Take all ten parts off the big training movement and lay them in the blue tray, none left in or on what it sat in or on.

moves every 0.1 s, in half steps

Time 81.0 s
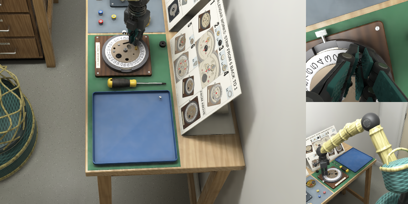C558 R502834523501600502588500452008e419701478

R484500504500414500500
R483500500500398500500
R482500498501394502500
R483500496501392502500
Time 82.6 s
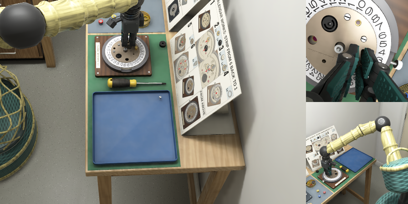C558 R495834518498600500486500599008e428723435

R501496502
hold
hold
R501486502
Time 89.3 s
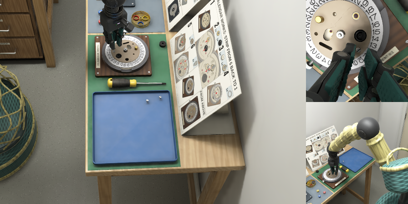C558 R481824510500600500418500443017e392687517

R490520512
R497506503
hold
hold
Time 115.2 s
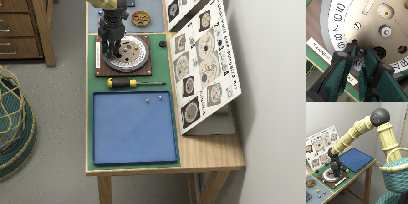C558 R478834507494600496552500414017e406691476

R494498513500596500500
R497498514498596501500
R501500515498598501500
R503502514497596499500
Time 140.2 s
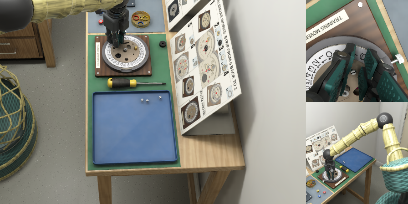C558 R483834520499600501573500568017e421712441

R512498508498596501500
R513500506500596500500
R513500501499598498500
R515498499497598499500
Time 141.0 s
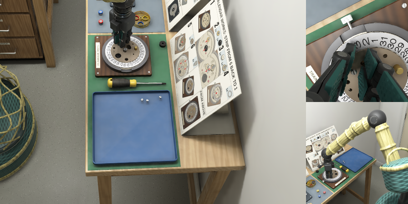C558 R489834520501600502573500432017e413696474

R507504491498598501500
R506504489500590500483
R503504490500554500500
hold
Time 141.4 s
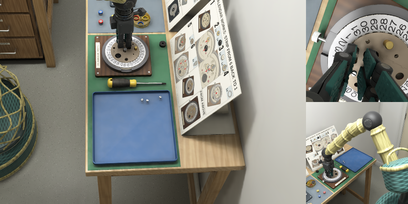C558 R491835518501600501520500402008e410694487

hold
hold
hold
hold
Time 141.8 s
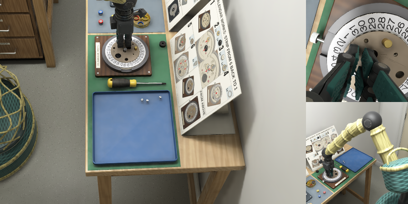C558 R491835518501600501519500402007e410693487

R495504508500454500500
R492504514500410500500
R489504515501396502500
R485504512503394501500
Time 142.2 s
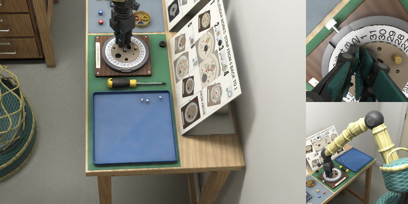C558 R490835520501600500566499425007e413695478

R485504510504392500500
R483504506503392503500
R482504503503392503500
R483502500503392503500e524548401
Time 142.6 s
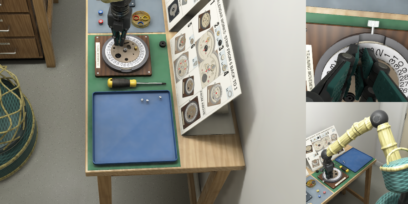C558 R486835522501600500600499496007e417701460

R483502496503392503500e525554403
R484502493503392503500e521554410
R488504490503392501500e520554419
R489504489503392501500e518556424
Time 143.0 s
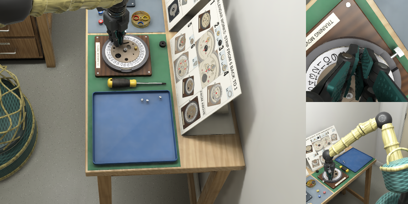C558 R483835520500600501572500569007e421711442

R492504486501392502500e516556430
R494504485501390502500
R499504485501392502500
R503504486501398502500
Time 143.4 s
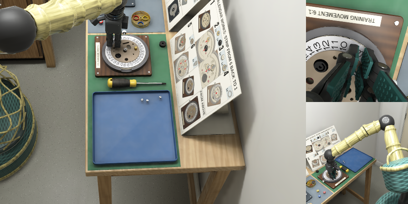C558 R482835517499600499499501600007e423722429

R503504490501422502500
R504504494501452502510e508530476
R502502499501478502506
R501500502500498500500
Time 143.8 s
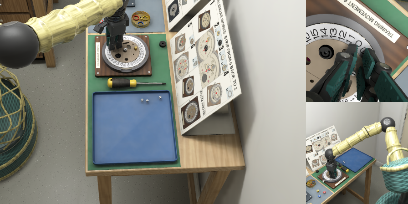C558 R482835515499600499462500592012e425728424

R500498506500536500500
R498494511500572500503
R499494515500590500500e490460536
R502496516500596500500e492460541
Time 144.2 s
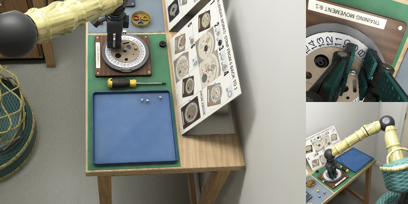C558 R482834517498600500507500600017e423722429

R505498513498598501500e491458549
R505500513497596499500e489456556
R508500514499596498500
R511498511500596500500
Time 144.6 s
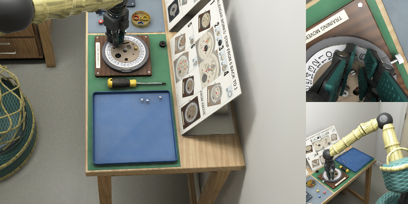C558 R483834520499600501573500568017e421712441

R514498508500598500500
R513500506498598501500
R514500503498596501500
R515498501497598499500e482464569
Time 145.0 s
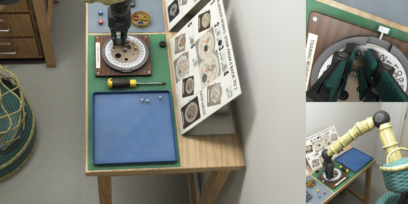C558 R486834522499600502600501500017e418703456

R514498497497598499500
R512500493500596500500
R510502492500596500500
R509504490497596499500
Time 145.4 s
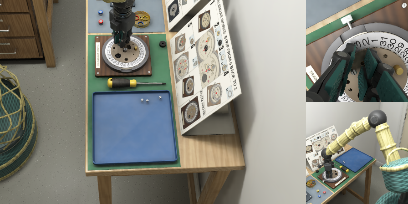C558 R489834520500600502579501439017e414697472

R508504488497598499500
R506504489500590500483
R502504493500554500500
R497504499500508500500
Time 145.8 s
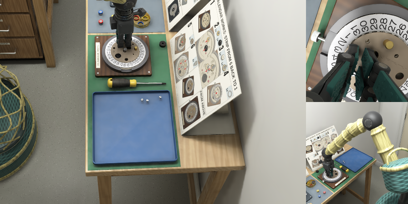C558 R491835518501600501522500403008e410694486

R495502508500456500500
R492502514500416500500
R488502513500398500500
R485502512502392499500e524526407
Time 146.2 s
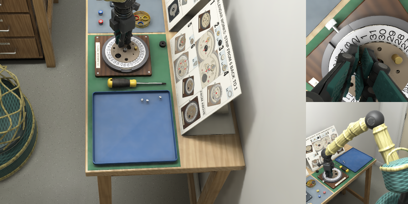C558 R490835520502600500566499425008e413696477

R485502510503392501500e526534400
R483502506503392503500
R482502505503392503500
R483502500503392503500
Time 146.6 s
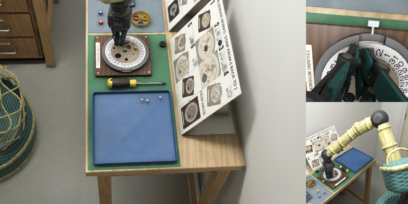C558 R487835522501600501599499486008e417702458

R483502496503392501500
R484502493503392501500
R488502490503392501500
R489502489501392502500e519560422
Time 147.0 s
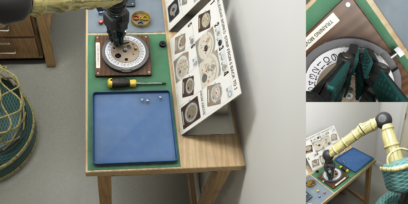C558 R483835521500600501579500562008e421712442

R492502486501392502500e519560426
R494502485503392503500e515556434
R499502485503390501500e513554444
R501502487500396500500e512552453
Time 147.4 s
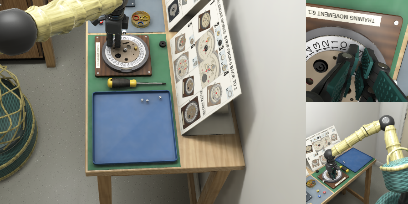C558 R482835517499600500499500600008e424723428

R503502490500424500500
R502502495501454502510
R502500499500476500506
hold
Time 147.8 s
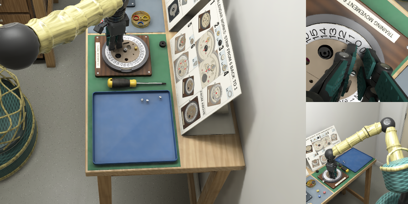C558 R482835515499600499461500592018e425728423

hold
hold
hold
hold
R500496504500538500500
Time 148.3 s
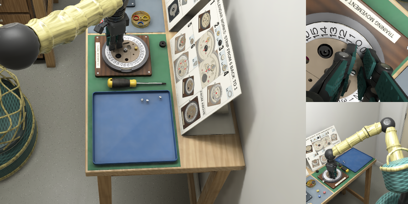C558 R482835515499600500464500593014e425728423

R498494511500578500503
R498494518500592500500e492460540
R500498517498596501500e493460543
R505500513498598501500e491458549
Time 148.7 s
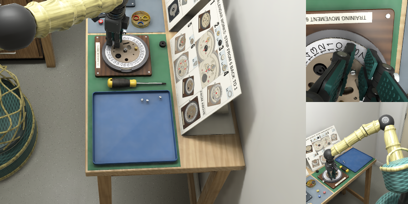C558 R482834519498600500534500594017e423720431

R507500512500598500500e490456553
R508498514500598500500e487454556
R509498512497596499500e487456561
R512500508497596499500e486458563
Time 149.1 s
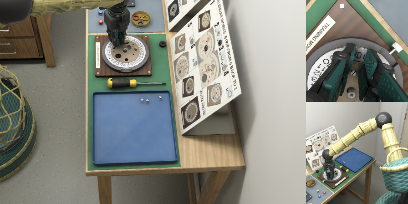C558 R484834521499600501589500546017e421710444

R515498505500598500500
R514498503500598500500
R513498501499598498500
R515500499497596499500
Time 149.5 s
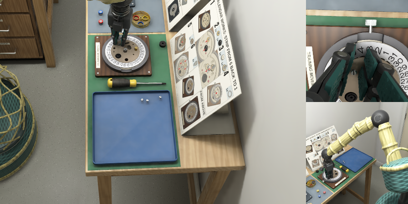C558 R487834521500600502598500481017e417701459

R513500495498596501500
R512502491500598500500
R511504489499598498500
R508504488498596501500e485482572
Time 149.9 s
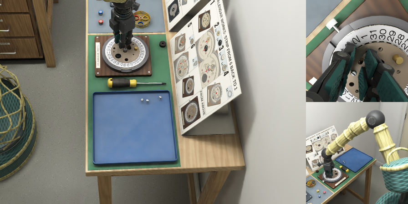C558 R490835519501600501550500414017e413695477

R504502488498588501483e486488563
R502502493500552500500e490492540
R497502499500508500500
R496502506500458500500
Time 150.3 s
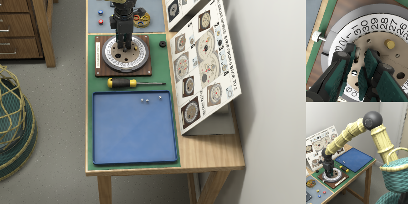C558 R490835518501600500526500404013e411694485

R494502511500416500500
R491502514502398499500
R488502513503394501500e522528408
R487502511503394501500e525534403
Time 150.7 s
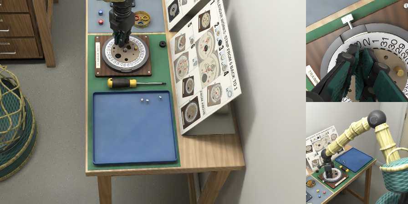C558 R488835521501600500586499449008e414697470

R484500508503394501500
R482500505504394500500
R484500502503394503500
R485500499503394503500
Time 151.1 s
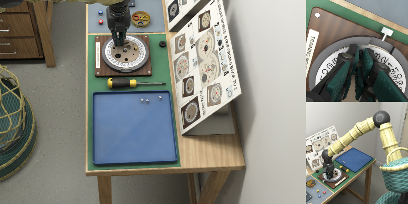C558 R485835521500600500596500527008e419705453

R483500496503394503500
R486500492503394501500e519556420
R488500490503394501500e516558425
R491500488501394502500e515556434
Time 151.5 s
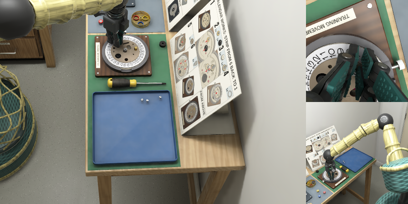C558 R483835519500600501556500583008e422716436

R493500488501394502500
R497500486501394502500
R499500487501400502500
R501500491501426502500
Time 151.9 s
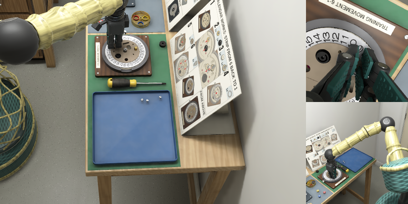C558 R482835516499600499473500596008e424726425

R500500496501456502510
R499500498500480500506
R499498503500500500500
R498496507500538500500e499490509
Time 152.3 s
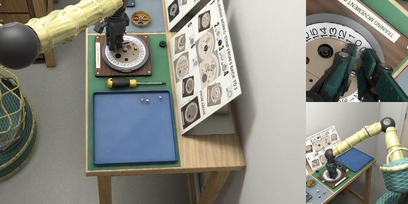C558 R482835515499600499462500592014e425728423

R498494511500574500503
R499496515500592500500
R500498517500596500500
R504498516498596501500e491458549
